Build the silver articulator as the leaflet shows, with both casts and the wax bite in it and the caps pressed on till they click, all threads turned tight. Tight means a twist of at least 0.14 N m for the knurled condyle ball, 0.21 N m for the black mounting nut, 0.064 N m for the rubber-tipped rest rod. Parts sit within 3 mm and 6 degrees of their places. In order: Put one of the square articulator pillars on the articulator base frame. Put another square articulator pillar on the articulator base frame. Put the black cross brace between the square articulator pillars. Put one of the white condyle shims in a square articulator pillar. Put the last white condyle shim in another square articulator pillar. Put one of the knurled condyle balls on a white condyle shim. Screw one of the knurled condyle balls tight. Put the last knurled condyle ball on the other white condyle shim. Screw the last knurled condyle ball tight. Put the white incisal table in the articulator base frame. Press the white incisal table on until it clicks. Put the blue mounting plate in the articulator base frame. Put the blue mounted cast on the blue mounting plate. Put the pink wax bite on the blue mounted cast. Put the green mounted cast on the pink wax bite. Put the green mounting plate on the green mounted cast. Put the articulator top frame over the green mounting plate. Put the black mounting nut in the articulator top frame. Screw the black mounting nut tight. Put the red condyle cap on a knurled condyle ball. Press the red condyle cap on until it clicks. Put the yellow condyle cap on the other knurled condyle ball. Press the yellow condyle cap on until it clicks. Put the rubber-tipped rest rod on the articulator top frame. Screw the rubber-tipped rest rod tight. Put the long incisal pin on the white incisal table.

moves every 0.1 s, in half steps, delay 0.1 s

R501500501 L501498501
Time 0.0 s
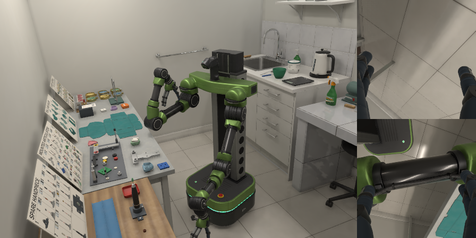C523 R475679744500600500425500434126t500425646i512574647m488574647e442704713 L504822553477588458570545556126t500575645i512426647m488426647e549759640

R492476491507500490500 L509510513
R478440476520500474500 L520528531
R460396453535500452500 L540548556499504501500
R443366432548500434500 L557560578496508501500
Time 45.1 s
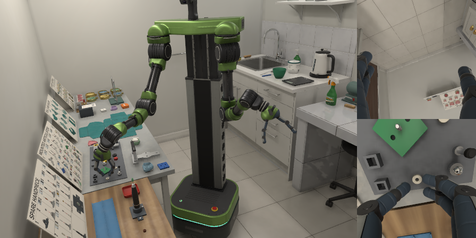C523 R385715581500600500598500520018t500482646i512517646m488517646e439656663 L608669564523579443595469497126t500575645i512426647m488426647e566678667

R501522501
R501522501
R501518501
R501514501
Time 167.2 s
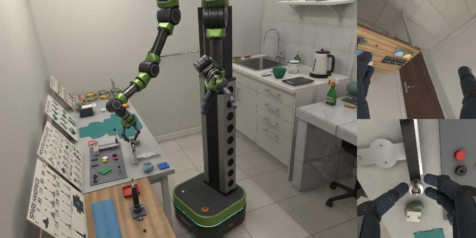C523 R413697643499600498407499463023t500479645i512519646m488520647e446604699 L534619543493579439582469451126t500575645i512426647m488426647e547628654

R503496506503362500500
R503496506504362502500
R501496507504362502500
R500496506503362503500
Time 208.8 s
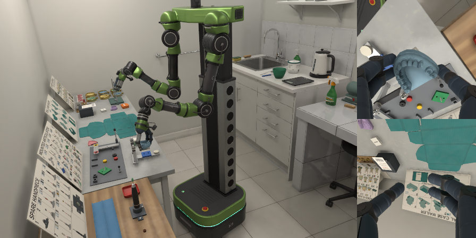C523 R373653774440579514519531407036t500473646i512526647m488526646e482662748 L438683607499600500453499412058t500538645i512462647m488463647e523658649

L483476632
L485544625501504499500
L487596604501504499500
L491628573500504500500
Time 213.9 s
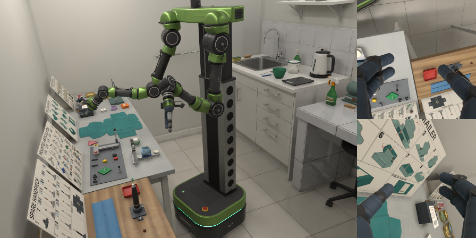C523 R312679735415531542501421561070t500456646i512542647m488543647e443652739 L480660592494596474517475405067t500542645i512458647m488459647e544662655

R533610432402574470500 L628474391480458513500
R543606417407576466500 L628478391478460515500
R551598407410576461500 L627480389478458517500
R558586398414576459500 L628482388478458520500
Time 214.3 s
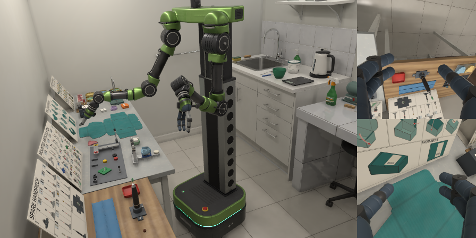C523 R318698723444570546526462589070t500456646i512542647m488543647e436647735 L501656573493592462541468415067t500542645i512458647m488459647e548662657

R561576389417574457500 L627486389478458520500
R564562387424572456500 L625490394478458523500
R560548388433568456500 L618492400478458523500
R551536405445556461500 L600496417478458526500
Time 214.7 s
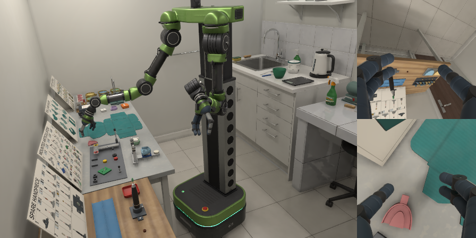C523 R328712704481596522558493581070t500456646i512542647m488543647e430643731 L521653555492586450564466432067t500542645i512458647m488459647e547662656

R539528427459542470500 L579498435479462525500
R523516457475526482500 L550500460485474516500
L526498481491486508500
hold
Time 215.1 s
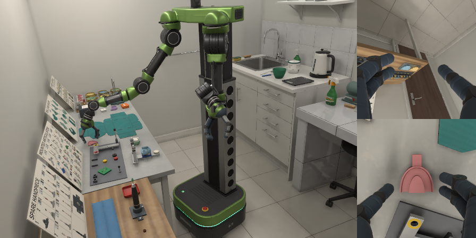C523 R335717691501600502575498566070t500456646i512542647m488543647e428640729 L533653544492579440580469449067t500542645i512458647m488459647e547662655

hold
hold
hold
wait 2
L501500501
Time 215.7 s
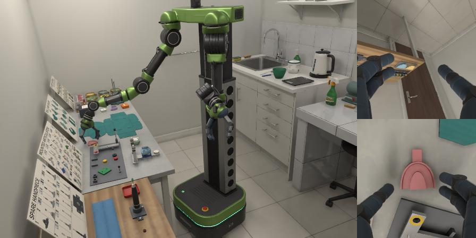C523 R335717691501600501576498565070t500456646i512542647m488543647e427640729 L534653544493579439581469450067t500542645i512458647m488459647e547662655

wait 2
R503506503
R506514503500502500500 L501500501
R506522503500504500500
R506524503
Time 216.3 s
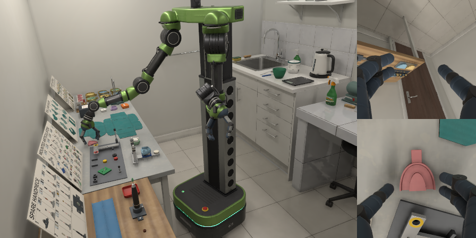C523 R335719691501600501576498564070t500456646i512542647m488543647e427640729 L534653544492579439581469450067t500542645i512458647m488459647e547662655

R504520502
R503516500
hold
hold
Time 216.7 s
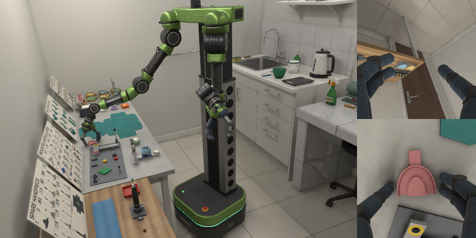C523 R335722691501600501577498564069t500456646i512542647m488543647e427639728 L534653544492579439581469450067t500542645i512458647m488459647e547662655

hold
hold
Rt500504500i500496500m500496500
Rt500505500i500495500m500495500
Rm500495500
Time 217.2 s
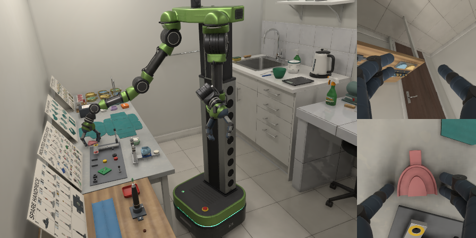C523 R335722691501600501577499564067t500457646i512541647m488541647e427639728 L534653544492579439581469450067t500542645i512458647m488459647e547662655

Rt500505500i500495500m500495500
Rt500505500i500495500m500495500
Rt500505500i500495500m500495500
Rt500500499i500495500m500500499
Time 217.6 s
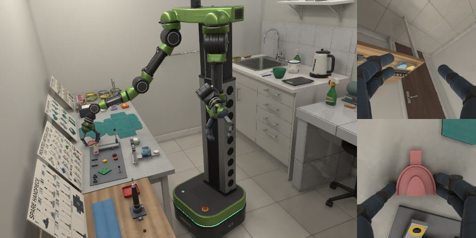C523 R335722691500600501577499564059t500460646i512535647m488537647e427639728 L534653544492579439581469450067t500542645i512458647m488459647e547662655

Ri500495500
Ri500495500
Rt500502500i500499499m500499500
Rt500506500i500497499m500496500
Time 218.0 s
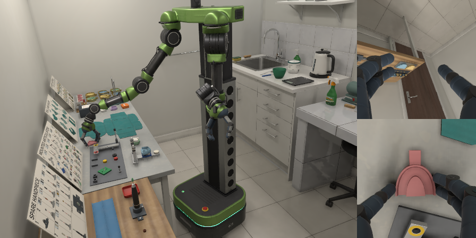C523 R335722691501600501577498564058t500459645i512532647m488537646e426639728 L534653544492579439581469450067t500542645i512458647m488459647e547662655

Rt500509500i500496499m500494500
Rt500508500m500495500
Ri500495500m500495500
hold
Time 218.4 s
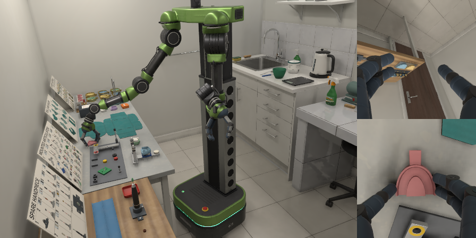C523 R335722691501600501577499564056t500461645i512532646m488536646e426639728 L534653544492579439581469450067t500542645i512458647m488459647e547662655

R504500502
Ri500495499
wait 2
R506472503500488500500
R510444507500470500500
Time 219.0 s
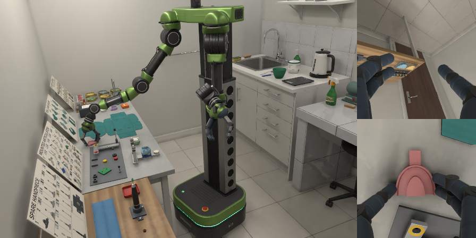C523 R336722691501600501576498565056t500461645i512532647m488536647e427640729 L534653544492579439581469450067t500542645i512458647m488459647e547662655

R516414518500442500500
R531400531499416501500
R549402545498396513500
R561410555499384525500
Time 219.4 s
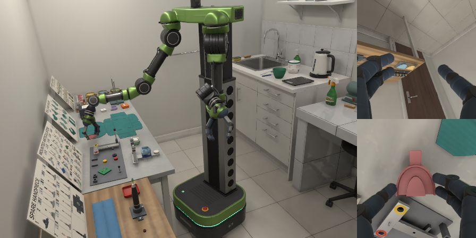C523 R340707695498600501543500590056t500461645i512532647m488536647e432644734 L534653544492579439581469450067t500542645i512458647m488459647e547662655

R572426561501380540500
R576438566505380550500
R582450569513382556500
R583458570523384558500
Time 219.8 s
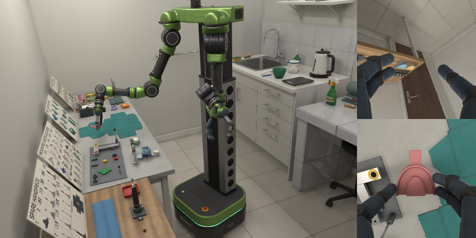C523 R351695706472596494475499597056t500461645i512532647m488536647e447654741 L534653544492579439581469450067t500542645i512458647m488459647e547662655

R585466572533390559500
R586474573543394561500
R587480572554400562500
R589484573564404561500
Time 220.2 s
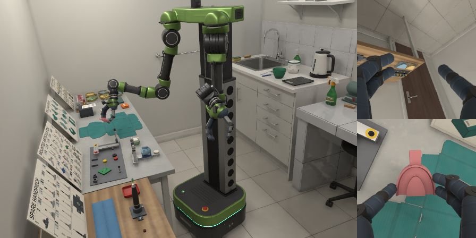C523 R365690718444582488430462561056t500461645i512532647m488536647e466660746 L534653544493579439581469450067t500542645i512458647m488459647e547662655

R589486573574408551500
R589490576583410540500
R586494576591412525500
R584498577596414513500
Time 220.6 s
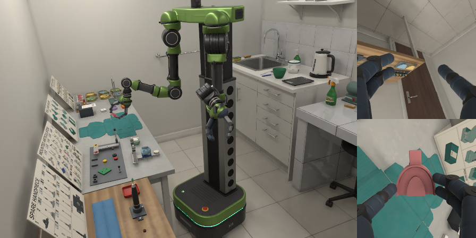C523 R379688730430570487430429495056t500461645i512532647m488536647e487662748 L534653544492579439581469450067t500542645i512458647m488459647e547662655

R582500574596414496500
R579504574594412481500
R575508570591410469500
R571512568584406461500
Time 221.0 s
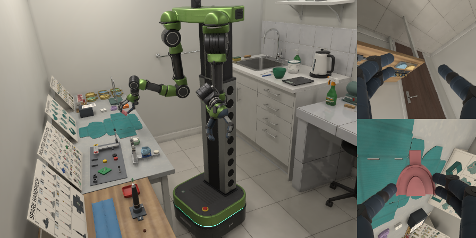C523 R392689742440580493447454429056t500461645i512532647m488536647e497661751 L534653544492579439581469450067t500542645i512458647m488459647e547662655

R565518565574402457500
R561526561564398452500
R550532552550398448500
R539538543536404445500
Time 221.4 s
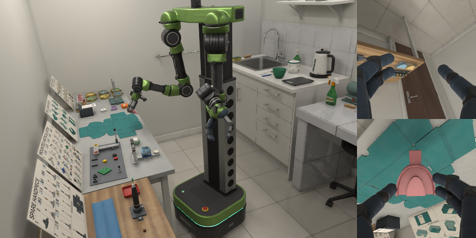C523 R403693752466594499494497400056t500461645i512532647m488536647e503660752 L534653544492579439581469450067t500542645i512458647m488459647e547662655

R523532528521426443500
R509524516508450444500
R501512507502474460500
hold
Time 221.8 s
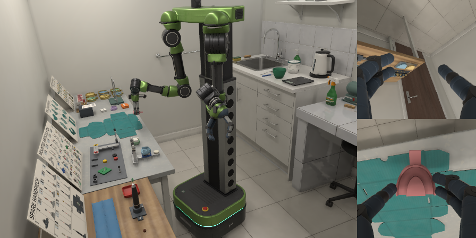C523 R406698756497600500529501404056t500461645i512532647m488536647e496661750 L534653544492579439581469450067t500542645i512458647m488459647e547662655

hold
R504500502
hold
hold
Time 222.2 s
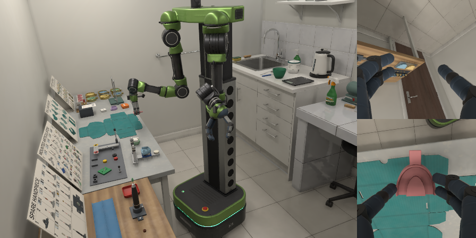C523 R406698756500600500530500405056t500461645i512532647m488536647e495661749 L534653544492579439581469450067t500542645i512458647m488459647e547662655

hold
hold
R500500500
hold
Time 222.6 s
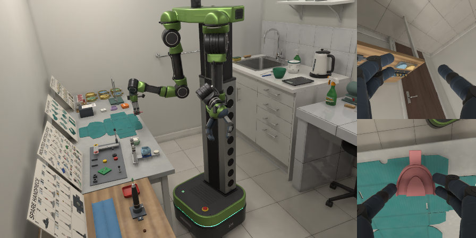C523 R406698756500600500530500405056t500461645i512532647m488536647e495661749 L534653544492579439581469450067t500542645i512458647m488459647e547662655

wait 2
B501502500
B503507500
B506515500
B509523500
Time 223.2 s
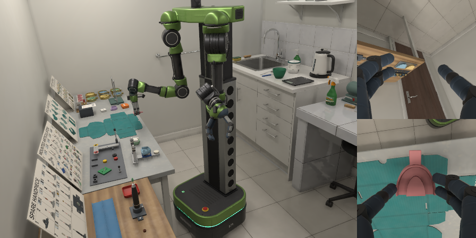C523 R406699754500600499530499405056t500461645i512532647m488536647e496661746 L534652542493579439581469450067t500542645i512458647m488459647e548662652

B513530499
B516537499
B518544500
B520550500
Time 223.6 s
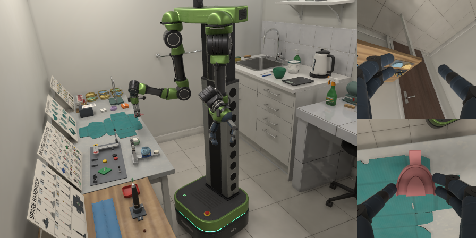C523 R410698739500600500530500405056t500461645i512532647m488536647e500661730 L537653527492579439581469450067t500542645i512458647m488459647e551662635

B523554499
B525558499
B525561499
B526563499
